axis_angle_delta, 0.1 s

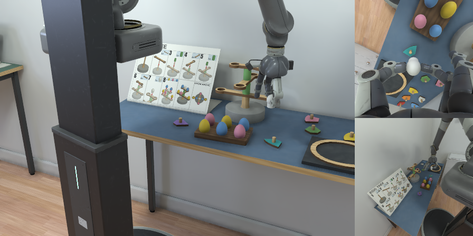R 473 -317 164, 0 -1 -100, 73 68 0, 29, tips 0 -28 158, 30 95 176, 0 24 160, -30 102 174. Base. Camera -738 -926 668, 69 61 -39, 66 -75 -1

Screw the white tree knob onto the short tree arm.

position: 2.0 2.4 2.8; rotation: 0.03 0.03 1.00 14.5; gripper: 1.4; thumb: 0.0 0.5 -0.2; index: 0.0 0.0 0.0; middle: 0.0 -0.8 -0.3; ring: 0.0 -0.1 0.1
base: 0.0 0.0 0.0
